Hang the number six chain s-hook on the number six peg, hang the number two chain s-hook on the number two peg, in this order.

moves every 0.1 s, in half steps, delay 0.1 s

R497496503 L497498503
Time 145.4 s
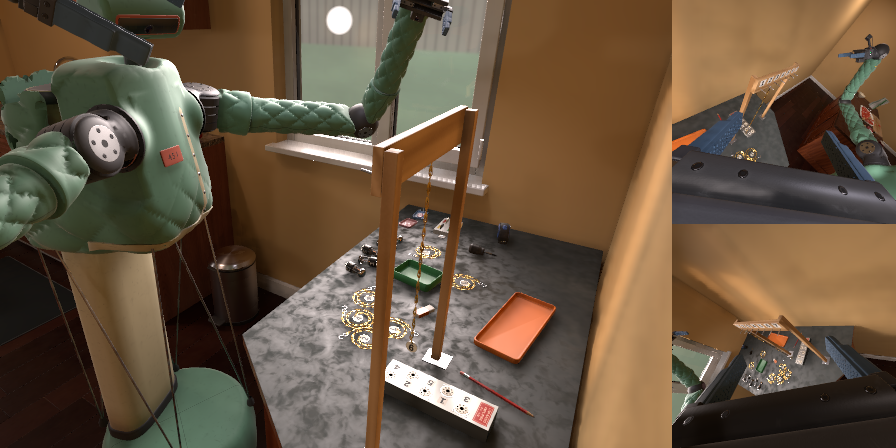C525 R461506372584550519497540408110e352586344 L549507526483545412404472505110e524585636

L496500499500498500500
L492504493501496498491
L485510477503490497500
L478518460505482498489
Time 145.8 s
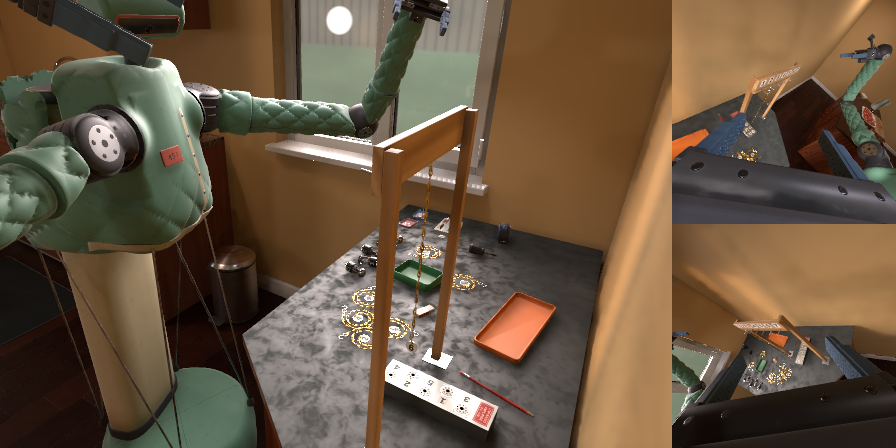C525 R461506371584550519497540408110e352586344 L548509523486546412404473501101e523585637

L469526440506474496500
L462534424508468495488
L456540411510464491500
L455540407510462491488e513478464
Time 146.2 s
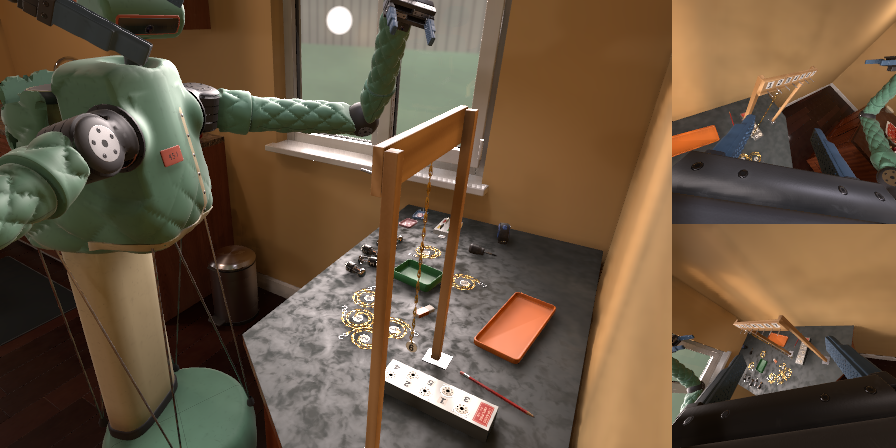C525 R461506371584550519497540408110e352586344 L541516508506552415405477480078e524582635

L456542405510460491500e517474449
L456542405511460493489e520466435
L455542409511460493500e520462422
L454544406511460493485e520454411
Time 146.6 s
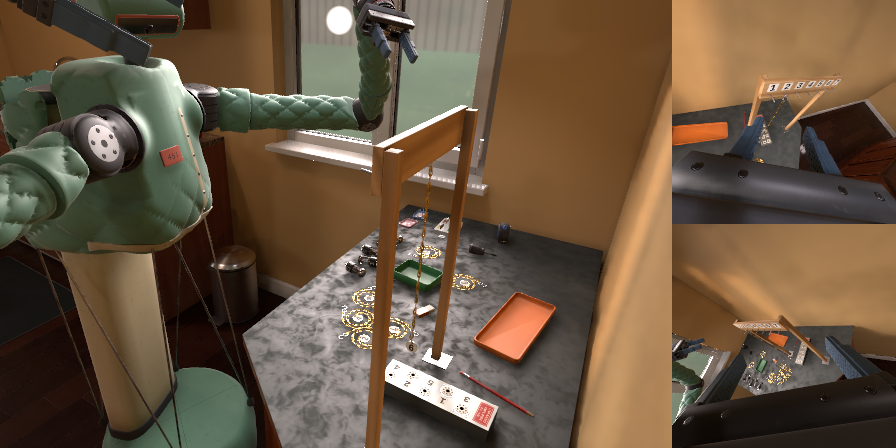C525 R461506371584550519497540408110e352585344 L533525488532557424414485452055e528575624

L459544408510460491500e517458402
L471546411510460491500
R498496506 L489552413510460491500
L515556425507462492500
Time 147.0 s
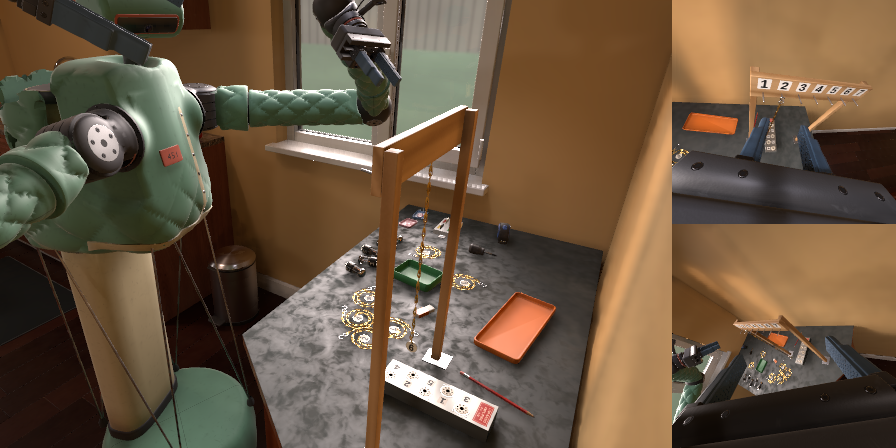C525 R461506371584550519497540408110e352585344 L528535468554559441430494429040e531566604

L533554440505468491500
L540544459505476493500
L534532478502482494500
L524520487501488496500
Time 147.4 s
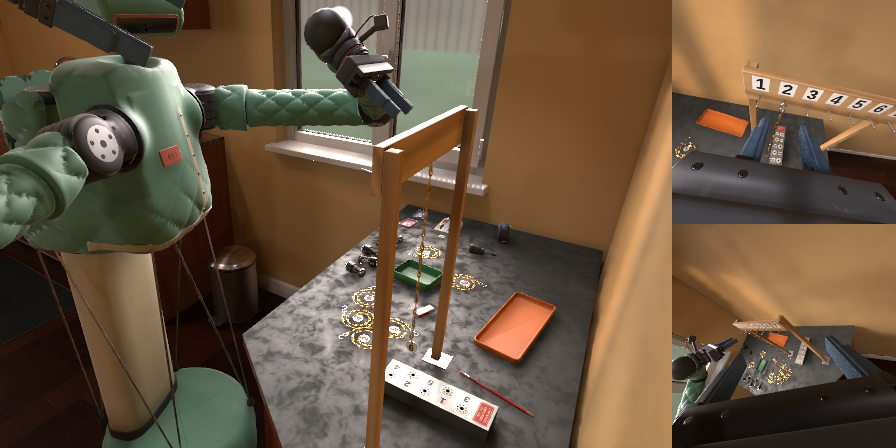C525 R461506371584550519497540408110e352585344 L535545458567558454444499417040e531566593

L512508496
L503500499
hold
hold
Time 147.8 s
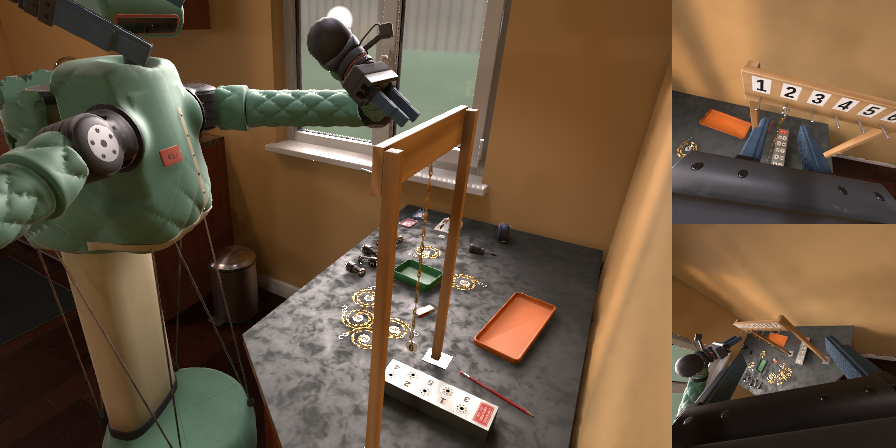C525 R461506372584550519497540408110e352585344 L537547457569558456446500416040e531566592

L499496504
hold
hold
L497494508
hold
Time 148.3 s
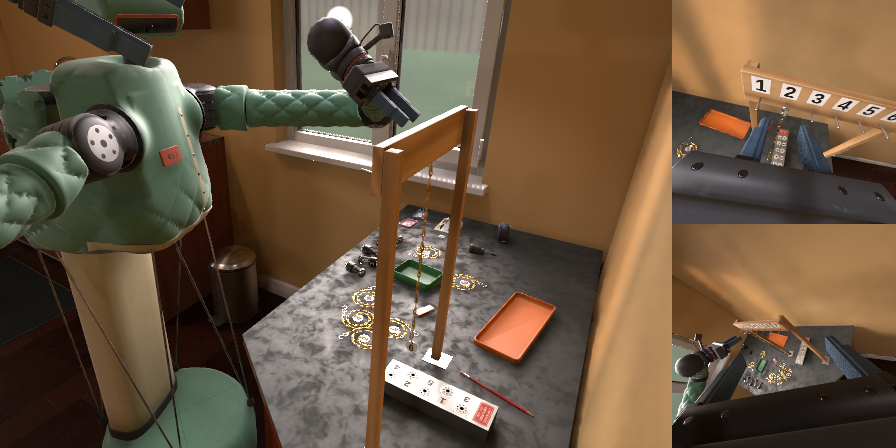C525 R461506371584550519497540408110e352585344 L537547457569558456446500416040e531566592

hold
L497496503
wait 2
L501498503
L504502500500500500495
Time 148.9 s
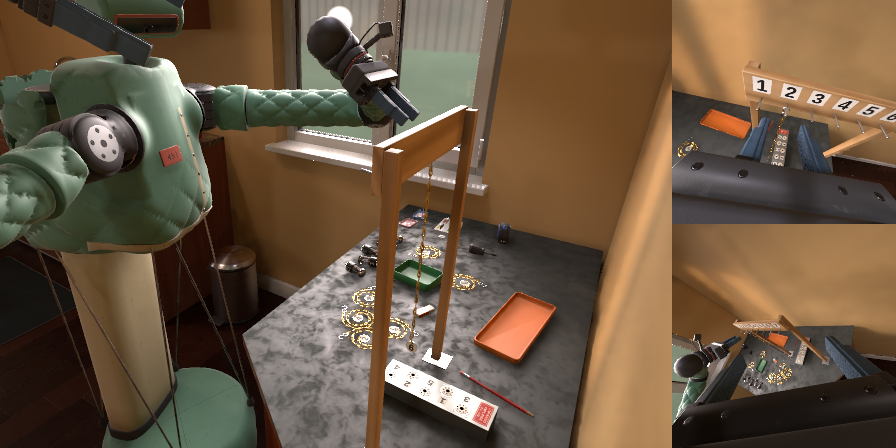C525 R461506371584550519497540408110e352585344 L537547457569558456446500416040e531566592

L511510493
L517516487498500499490
L526522482
L531526479
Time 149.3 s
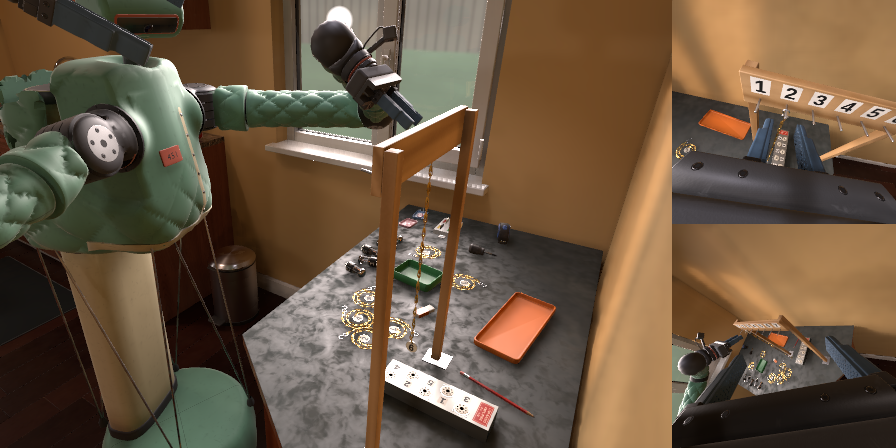C525 R461506371584550519497540408110e352585344 L540549455569557456446500416030e531568591

L531528479
L528524482
L519516488
L513508494
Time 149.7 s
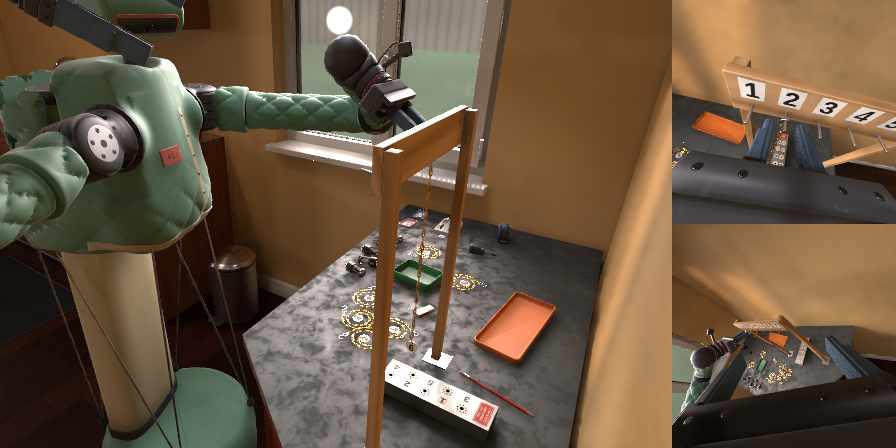C525 R461506371584550519497540408110e352585344 L546555450569558456446500416030e531571589

L507504498
hold
hold
L497496503500500500470
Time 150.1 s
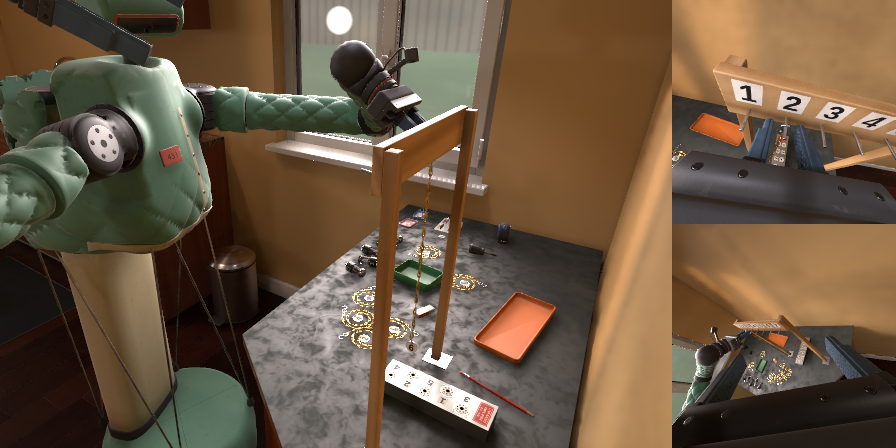C525 R461506372584550519497540408110e352585344 L548557449569557456446500416030e531572589

hold
hold
hold
hold
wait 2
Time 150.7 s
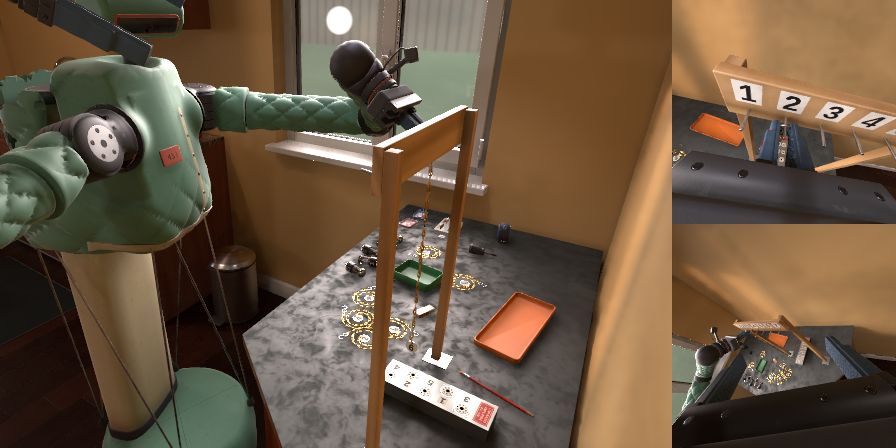C525 R461506371584550519497540408110e352585344 L548557449569557456446500416013e531572589

hold
hold
hold
hold
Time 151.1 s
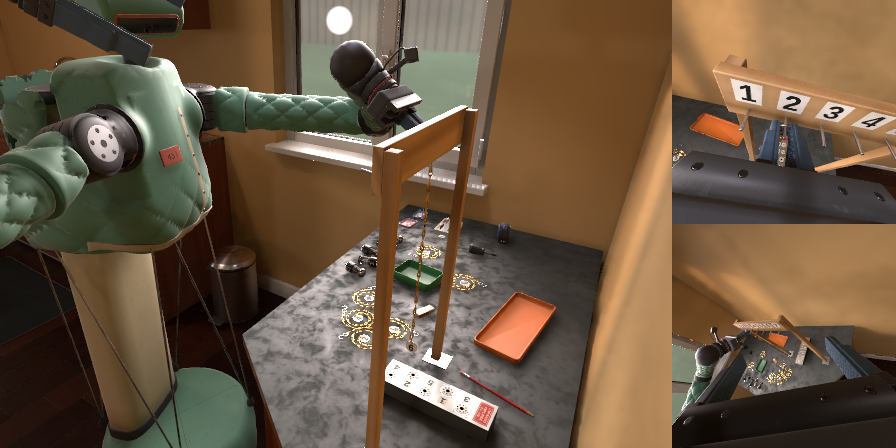C525 R461506372584550519497540408110e352585344 L548557449569557456446500416013e531572589

L497498501
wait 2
L493494506
L488492509
L479490516
L471490521
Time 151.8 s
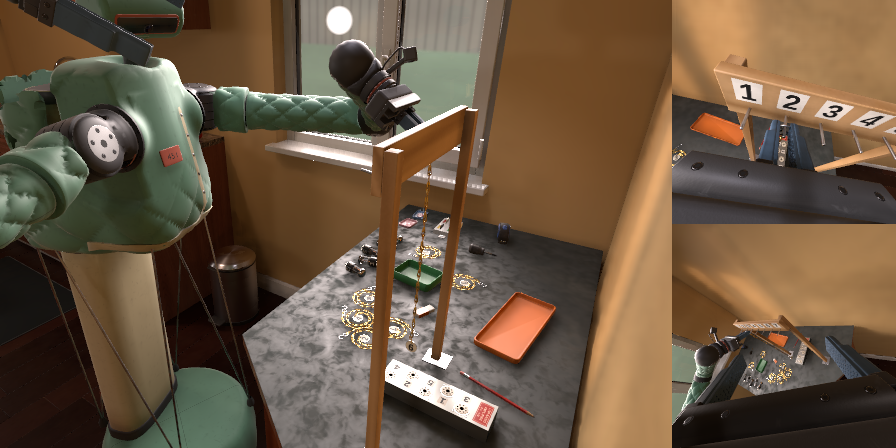C525 R461506371584550519497540408110e352585344 L547556450569558456446500416013e531571589

L462488529
L454488528
L444488513
L438490494
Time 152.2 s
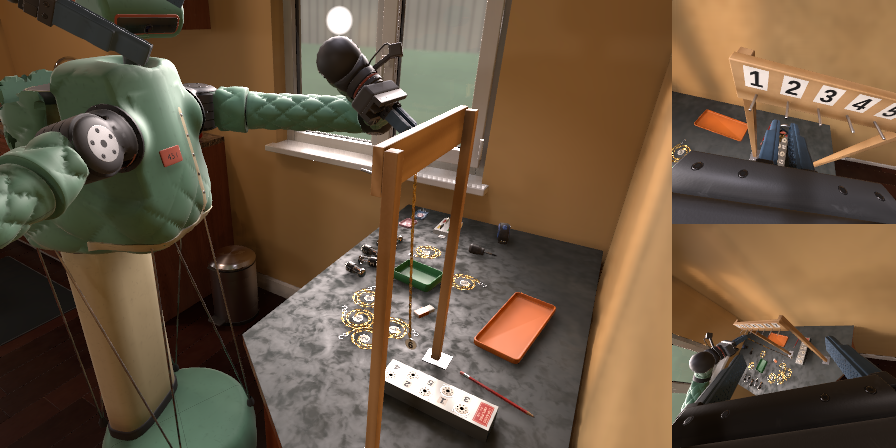C525 R461506372584550519497540408110e352585344 L539555455569557456446500416013e531571591

L438492465
L447496442
L450496428
L453496430
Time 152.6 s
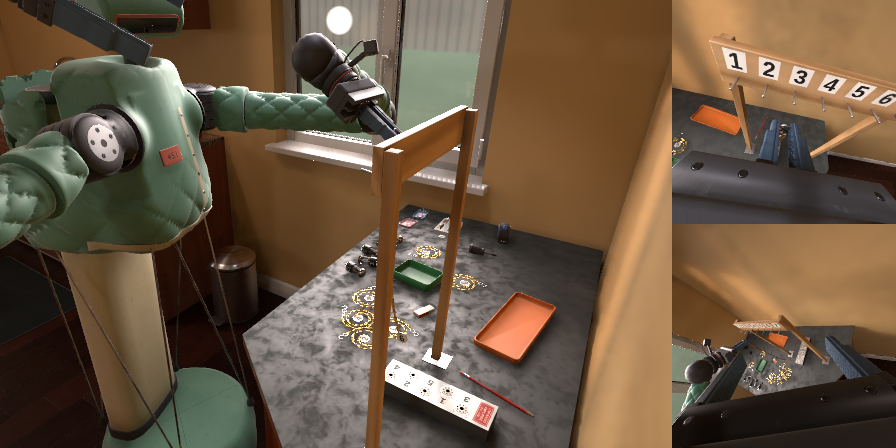C525 R461506371584550519497540408110e352585344 L527554446569558456446500416013e530568578

L452496433e486472422
L449496430e483442425
L448494432e480444427
L452496433
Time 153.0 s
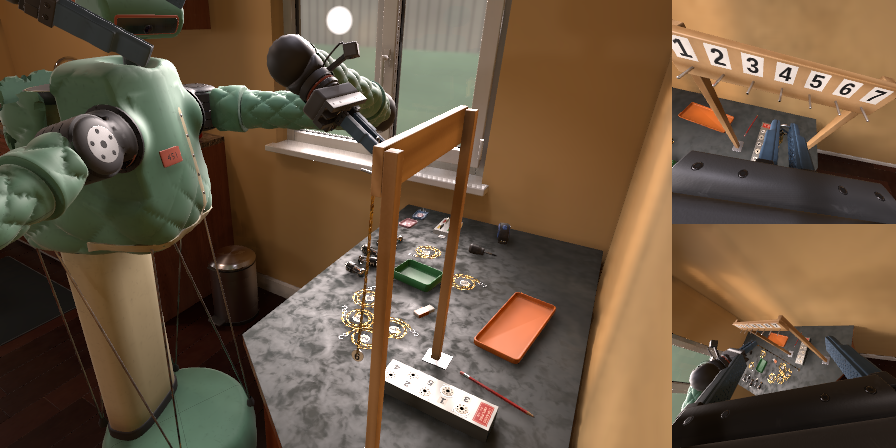C525 R461506372584550519497540408110e352585344 L518554431569557456447500415013e527558564

L460500436
L475498442
L494500457
L510500472
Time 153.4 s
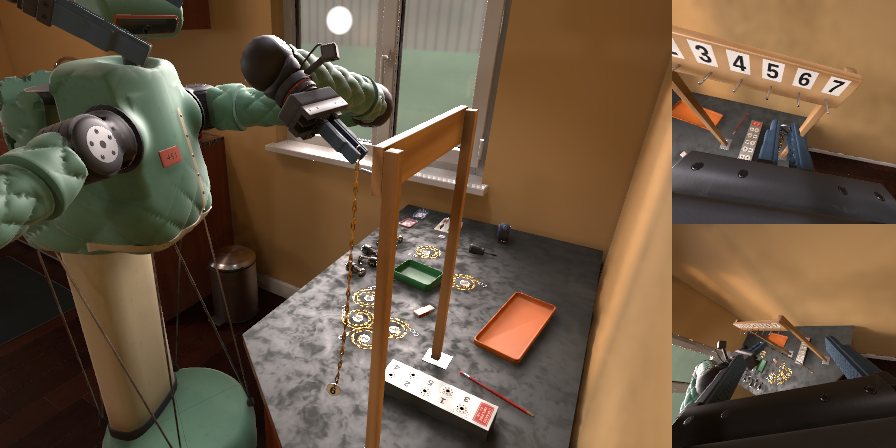C525 R461506371584550519497540408110e352584344 L511554417569558456446500416013e523557552

L514498484
L511498493
L504498500
hold
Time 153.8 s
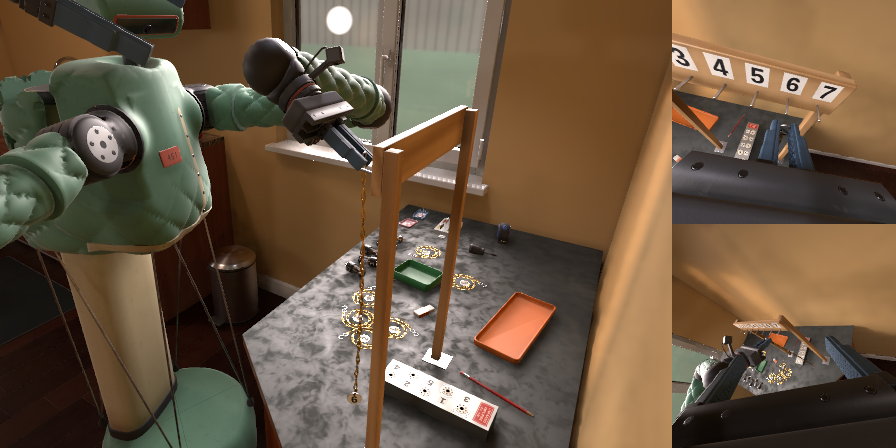C525 R461506372584550519497540408110e352584344 L514555414569557456446500416013e523557551

hold
hold
hold
hold
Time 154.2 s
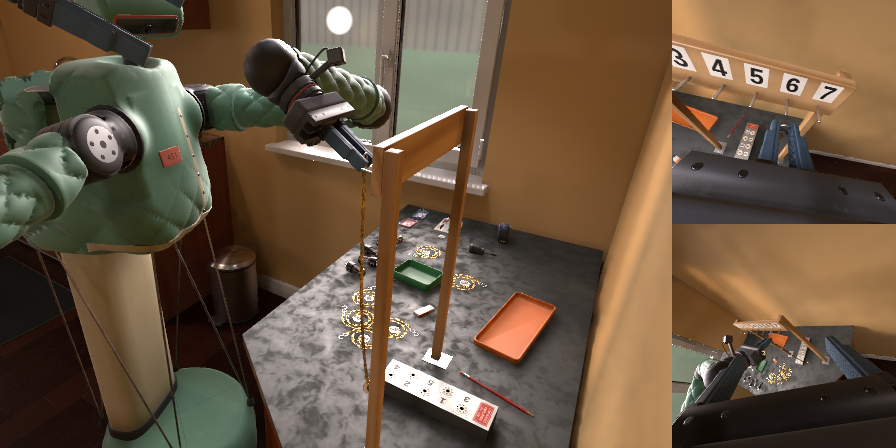C525 R461506371584550519497540408110e352584344 L514555414569557456446500416013e523557550

hold
hold
hold
hold
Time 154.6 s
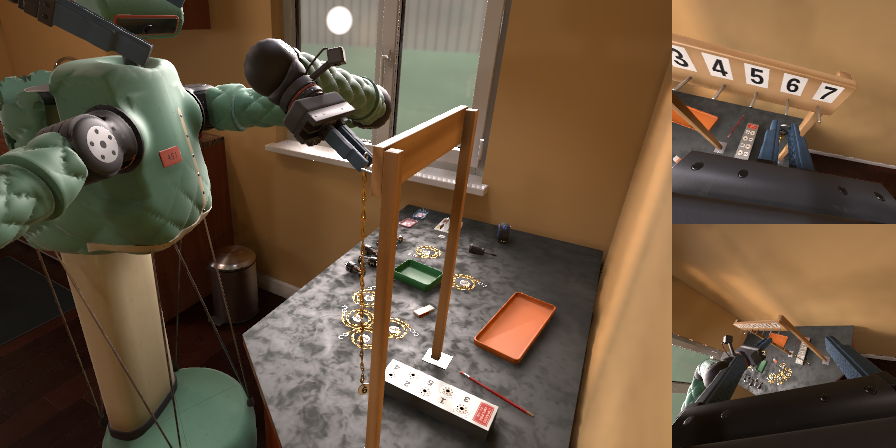C525 R461506372584550519497540408110e352584344 L514555414569557456446500416013e523557551

hold
hold
hold
hold
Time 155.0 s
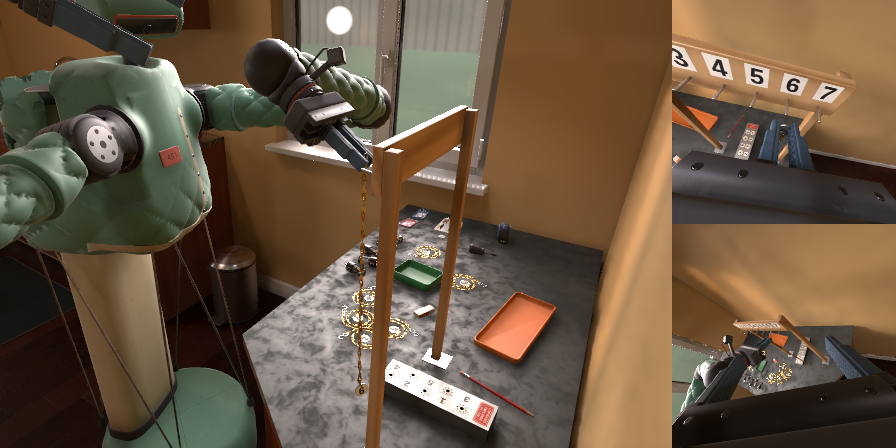C525 R461506371584550519497540408110e352584344 L514555414569557456446500416013e523557551

hold
hold
hold
hold
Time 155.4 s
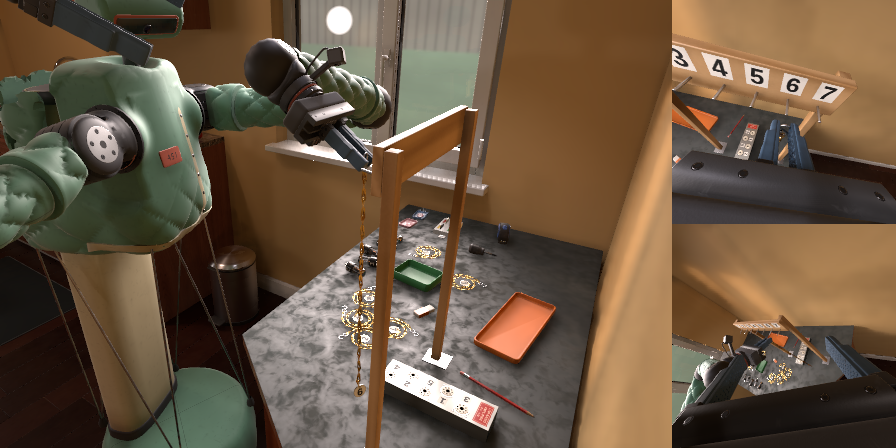C525 R461506371584550519497540408110e352584344 L514555414569557456446500416013e523557551

hold
hold
hold
hold
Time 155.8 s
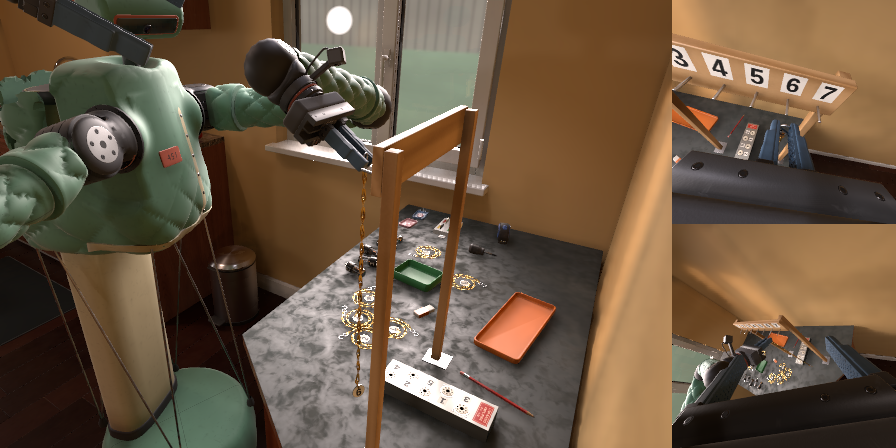C525 R461506371584550519497540408110e352584344 L514555414569557456446500416013e523557551

hold
hold
hold
L502496501
L505496498
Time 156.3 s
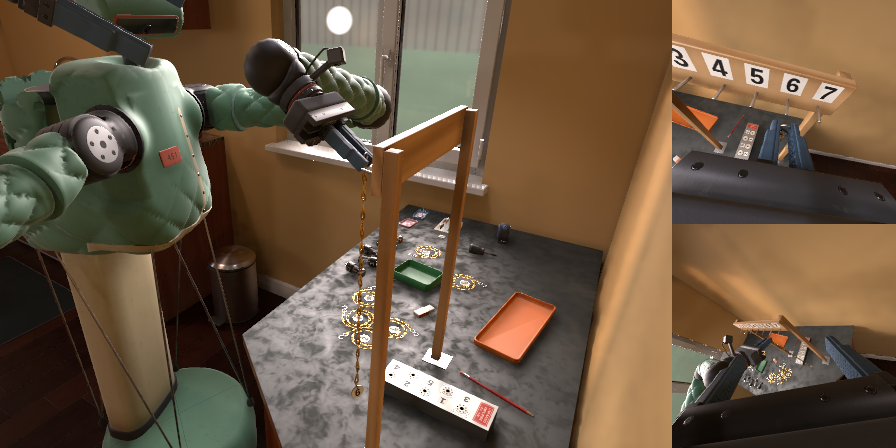C525 R461506371584550519497540408110e352584344 L514555414569557456446500416013e523557551

L512498496
L517498494
L518500492
L516500491
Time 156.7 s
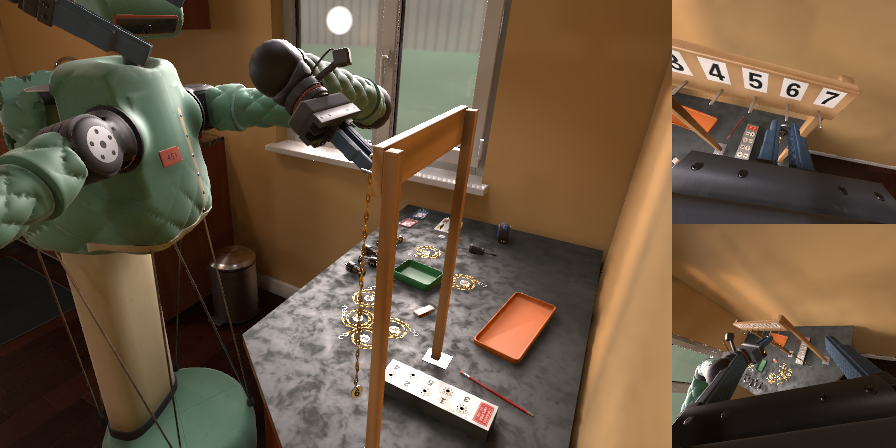C525 R461506371584550519497540408110e352584344 L518555412569558456446500416013e523557550

L516500491
L516498491
L511500493
L505500498
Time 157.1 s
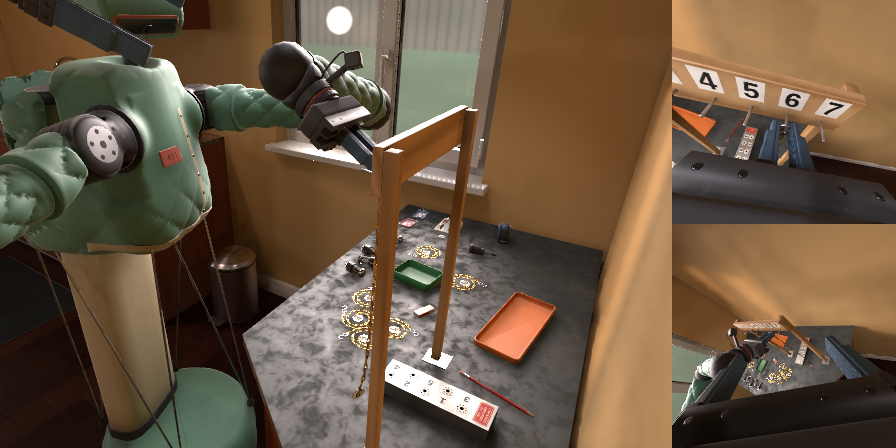C525 R461506371584550519497540408110e352584344 L521556409569558456446500416013e522558549

L502500501
hold
L499496504
hold
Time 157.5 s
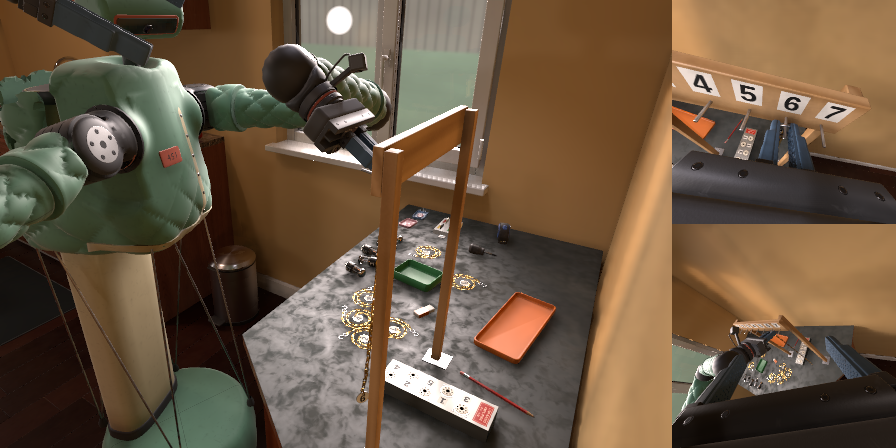C525 R461506371584550519497540408110e352584344 L522556409569557456446500416013e522558549

hold
hold
hold
hold
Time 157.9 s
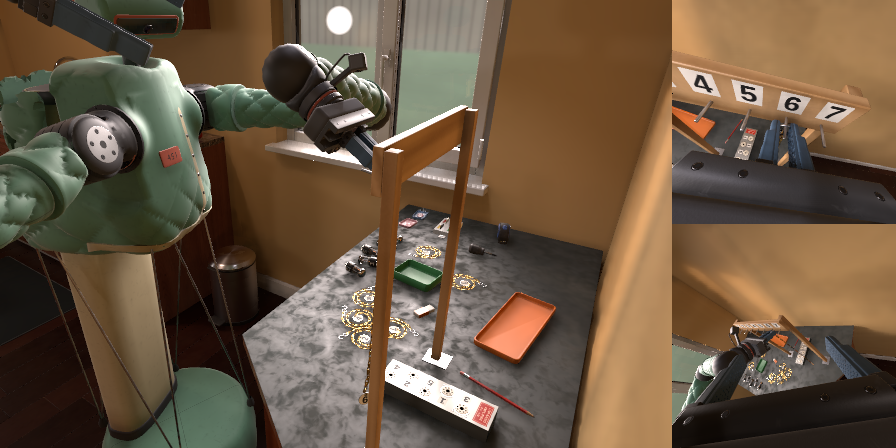C525 R461506371584550519497540408110e352584344 L522556409569557456446500416013e522558549

hold
hold
hold
hold
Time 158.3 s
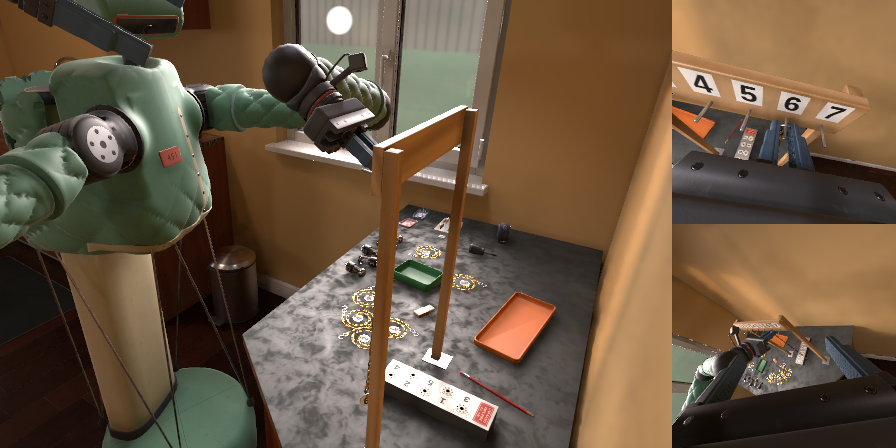C525 R461506371584550519497540408110e352584344 L522556409569557456446500416013e522558549

hold
hold
hold
hold
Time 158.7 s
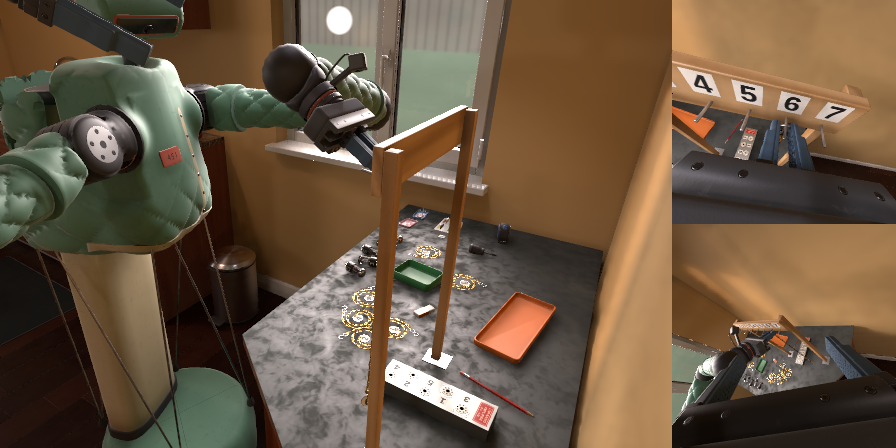C525 R461506371584550519497540408110e352584344 L522556409569557456446500416013e522558549

hold
hold
hold
L497496503500500500517
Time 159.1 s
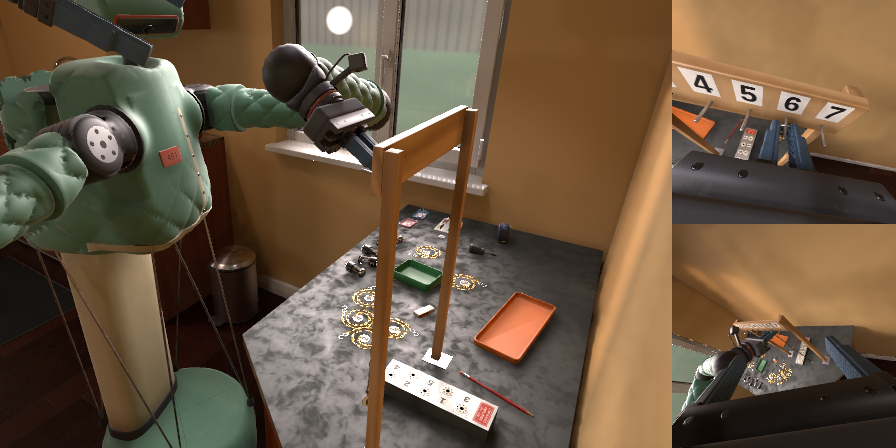C525 R461506371584550519497540408110e352584344 L522556409569557456446500416013e522558549

hold
hold
hold
L495496507
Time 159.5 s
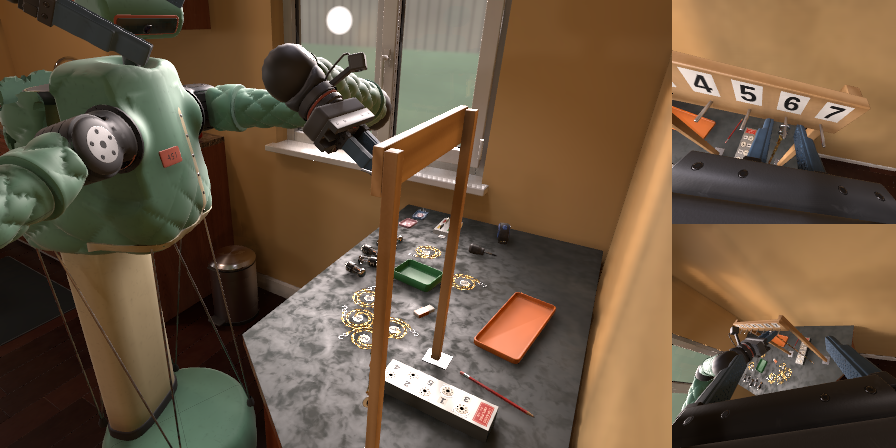C525 R461506371584550519497540408110e352584344 L522556409569558456446500416030e522558549

L488494510
L473492520
L455488530
L438484541
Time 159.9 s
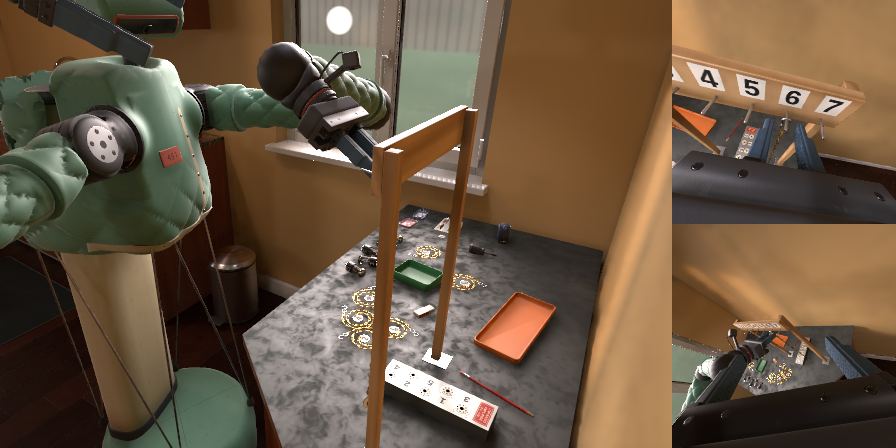C525 R461506371584550519497540408110e352584344 L517555412569557456446500416030e523557550

L426482550501500498500
L427492559506504496500e503472516
L432510569513512494500e507470532
L447528574519520490503
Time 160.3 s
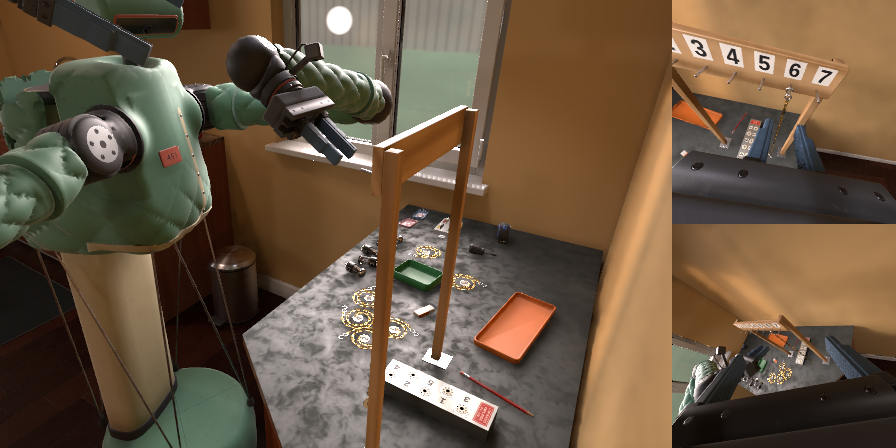C525 R461506371584550519497540408110e352584344 L503554423569557455443505418030e524552556

L471546568524526486500
L491558560530530483505
L501562556530530481500
L503562556530530481500
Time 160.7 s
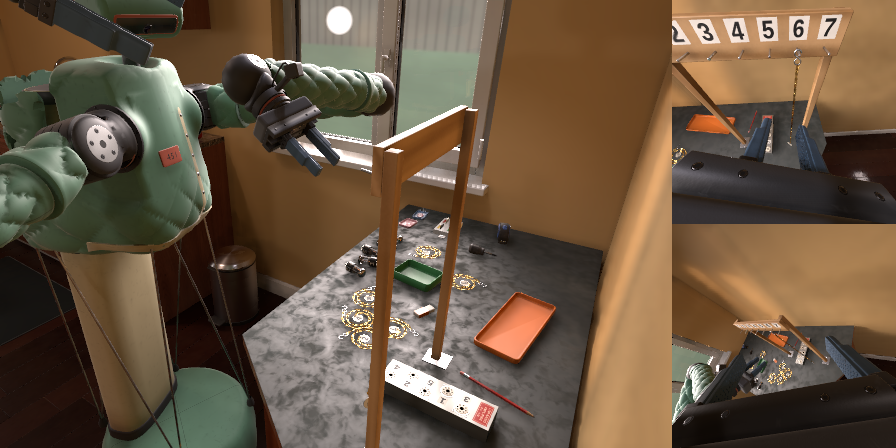C525 R461506372584550519497540408110e352585344 L500565435567558453430526433035e527552568

L501562556530532481500
L499562555530532483504
L501562556528530482500
L503562556528530481500
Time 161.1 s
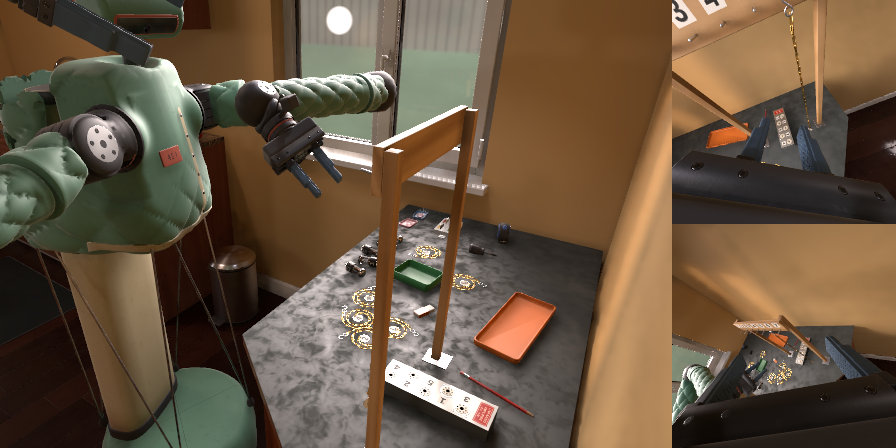C525 R461506372584550519497540408110e352585344 L500579446564559450423547458039e529552582

L501560556528530481500
L501562556528532482500e502496558
L502560554526532482500e500494558
L503562556527532480500
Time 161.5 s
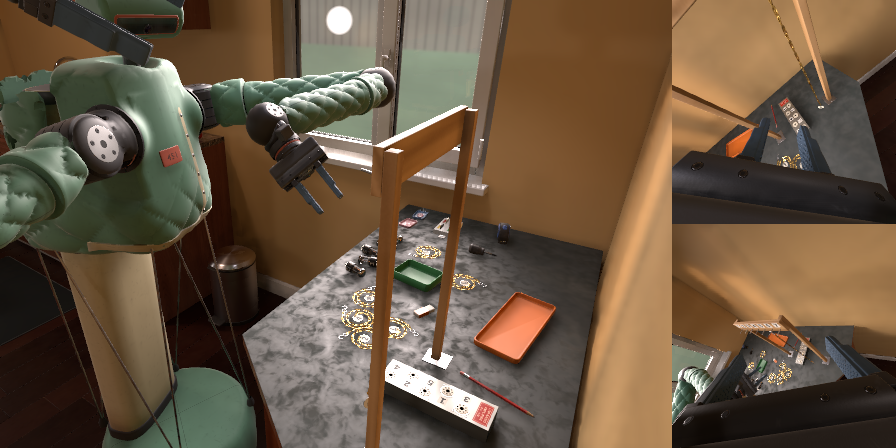C525 R461506372584550519497540408110e352585344 L501592457561560448424564486039e530550595

L501562556527532480500
L501562556527532480500
L502564554526532482500e497494550
L502568554528532482500
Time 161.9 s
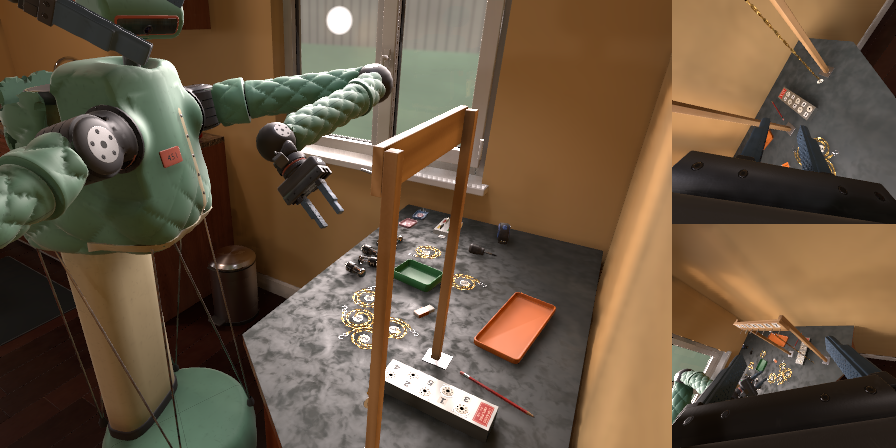C525 R461506372584550519497540408110e352585344 L501605468557562446435574515039e529549607

L502576552529532485500
L502586548531532492500
L506598541534528500500e499502519
L507608532536524507500e501500496
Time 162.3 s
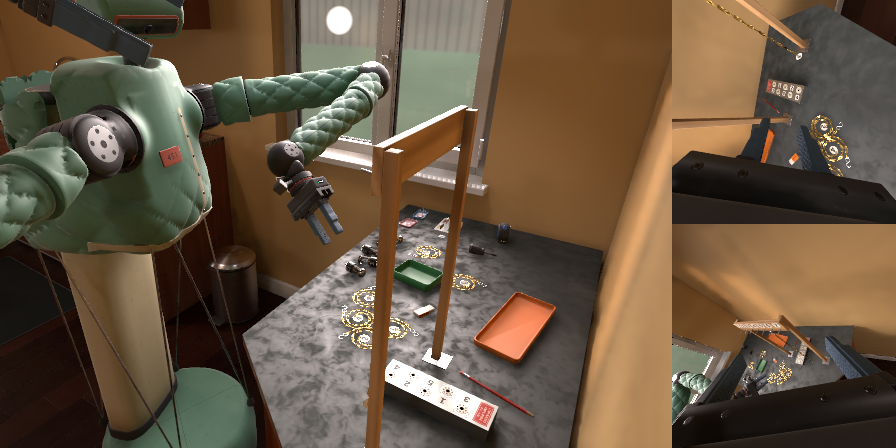C525 R461506372584550519497540408110e352585344 L503623477550570448446572544039e528550614

L506612524536520513500e504502478
L505612515537516520500e507510464
L506610507536510524500e507516445
L506610500535506528500e508522433
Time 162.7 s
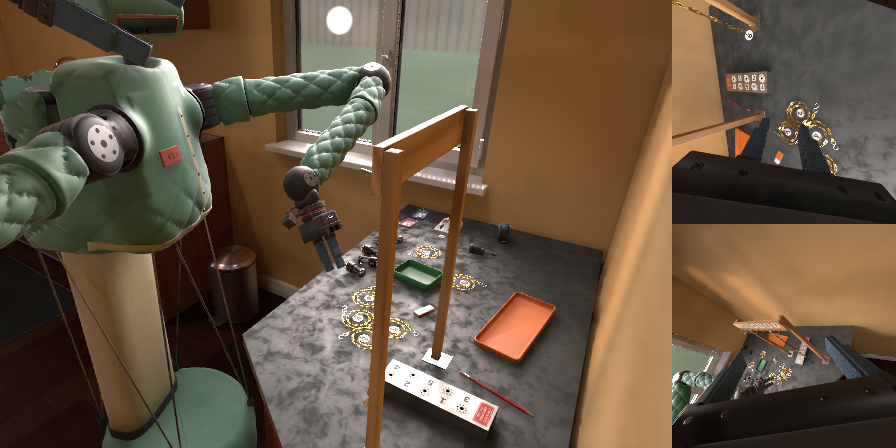C525 R461506371584550519497540408110e352585344 L504647480535586463445551566039e529551608

L508608496533502531500
L508602495531500531500
L507598494531500531500
L504590495528500527500
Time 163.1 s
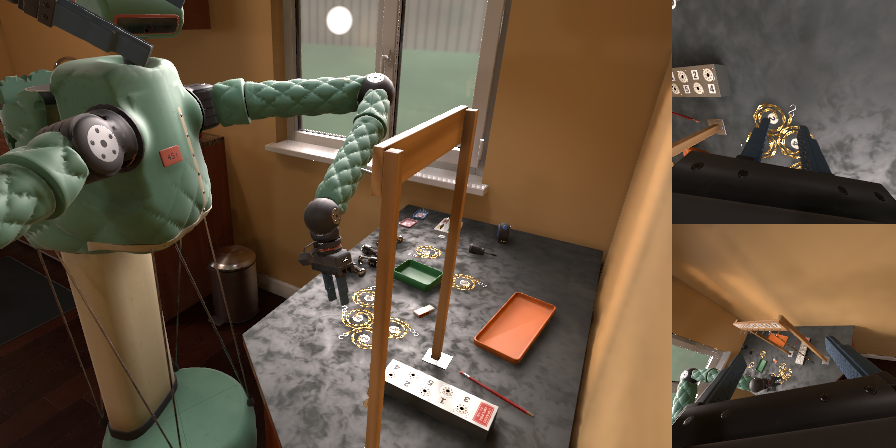C525 R461506371584550519497540408110e352585344 L506669479514598485438521576039e531559596

L506574496524500522500e500548436
L503556497519500518500
L501536498513500511500
L499518502506500507500
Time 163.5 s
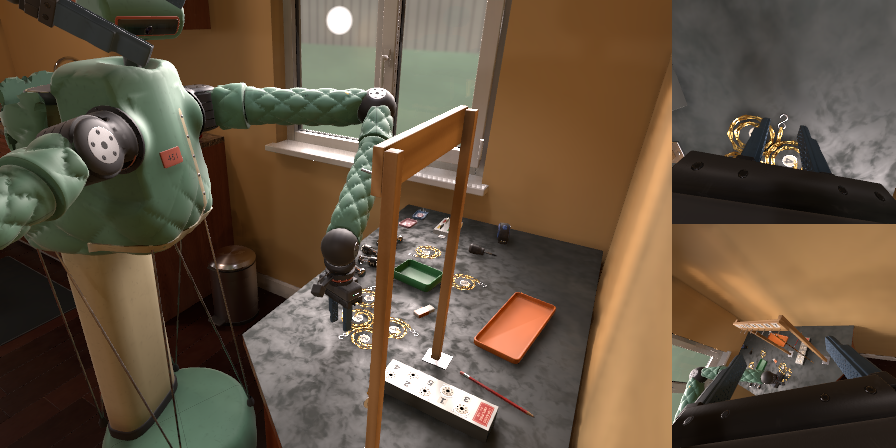C525 R461506371584550519497540408110e352585344 L507682477501600499436502577039e531566587

L499506502
hold
hold
hold
hold
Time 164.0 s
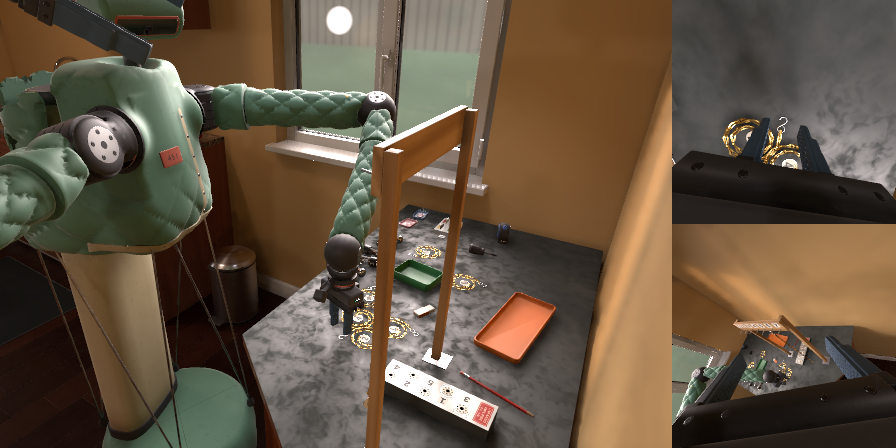C525 R461506371584550519497540408110e352585344 L507683477500600500436500577039e531567586

hold
L499498502
hold
L499498502
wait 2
L499500502500500500484
L499504502
L499506502
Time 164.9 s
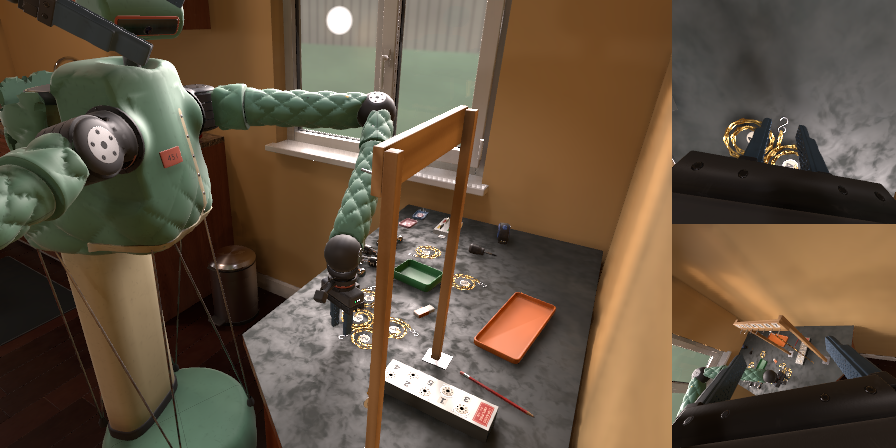C525 R461506371584550519497540408110e352585344 L508684477500600500436500577023e531568586

L497508501
L497508501
L497508503
L499508504
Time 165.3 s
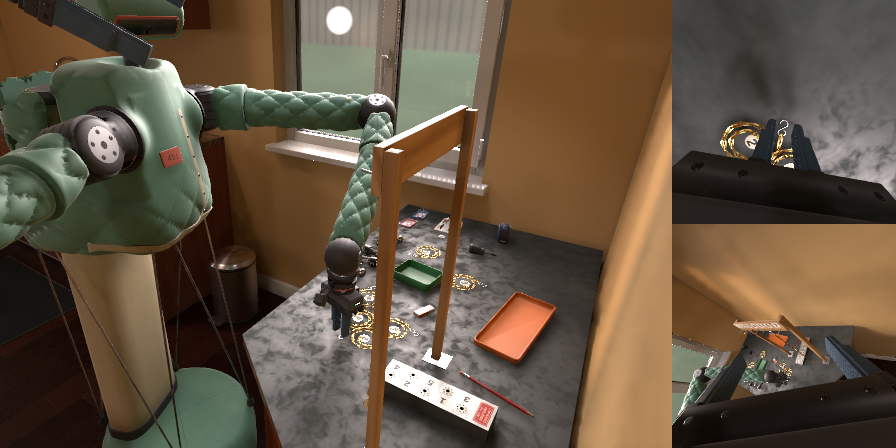C525 R461506371584550519497540408110e352585344 L507686477500600500436500577023e531569586

L499508502
L499508502501500498500
L499508502
L499506502
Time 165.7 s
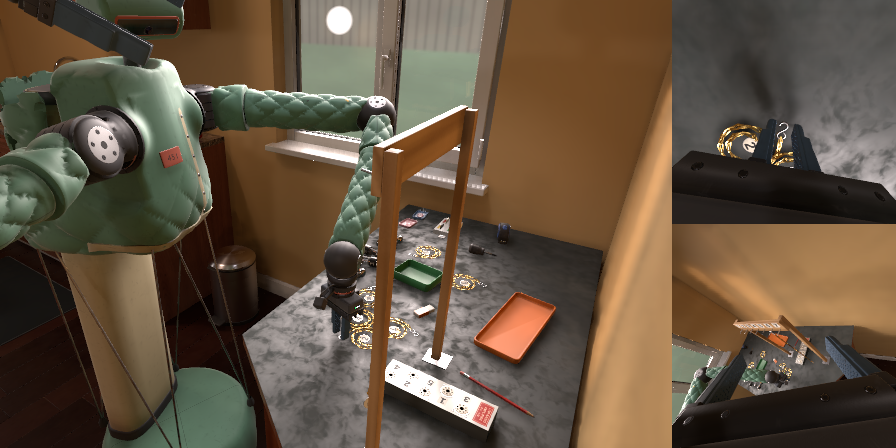C525 R461506372584550519497540408110e352585344 L507688477500600500436500577023e531571585

L499506502
L499504502
L499504502
L499504502
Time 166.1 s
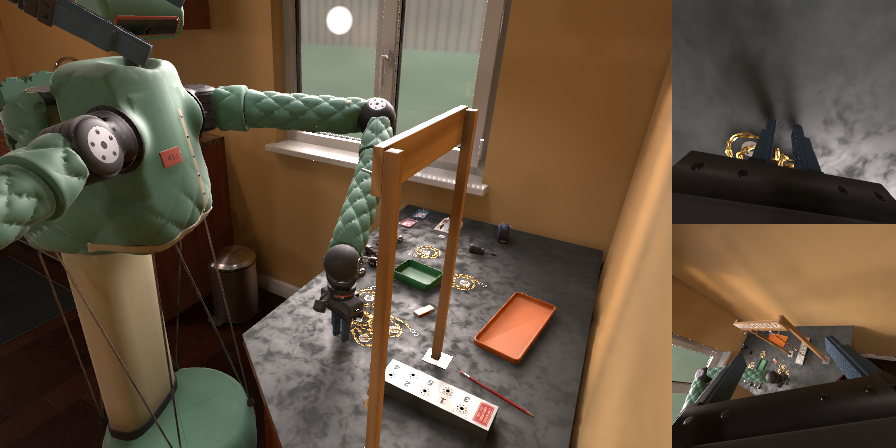C525 R461506371584550519497540408110e352585344 L508690477500600500436500577023e531572585

L497504503
L497504503
L497508503
L497498501
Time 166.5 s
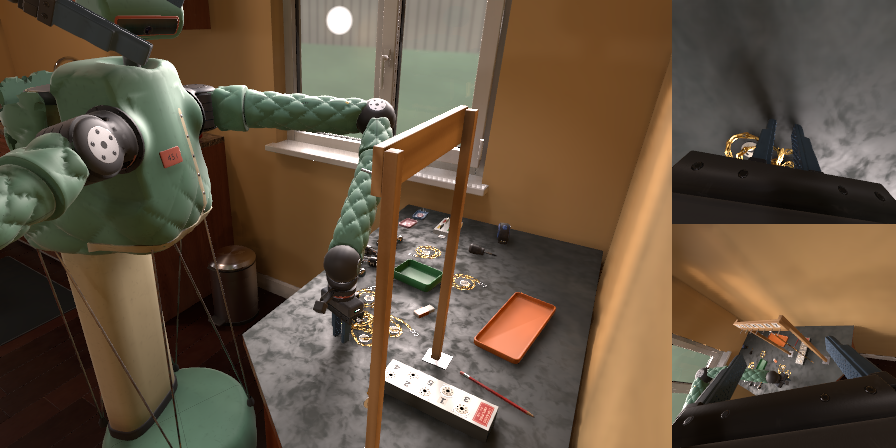C525 R461506372584550519497540408110e352585344 L508690477500600500436500577023e531572585

hold
hold
hold
hold
hold
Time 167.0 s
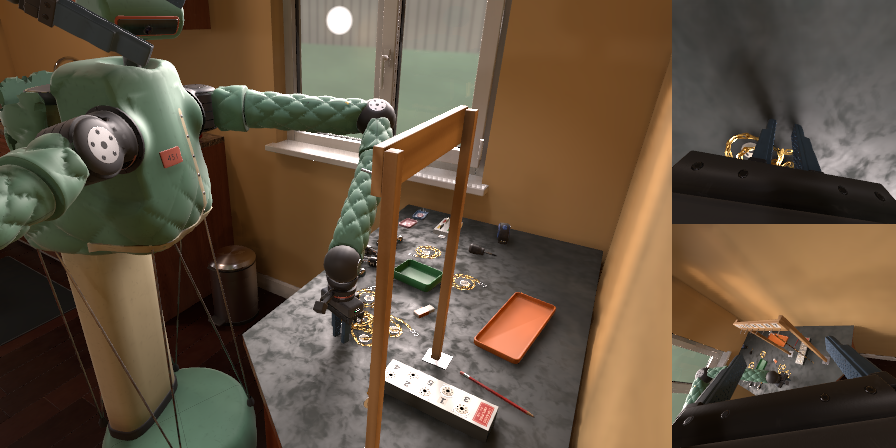C525 R461506371584550519497540408110e352585344 L508690477500600500436500577023e530572585

L499498504500500500477
hold
hold
hold
hold
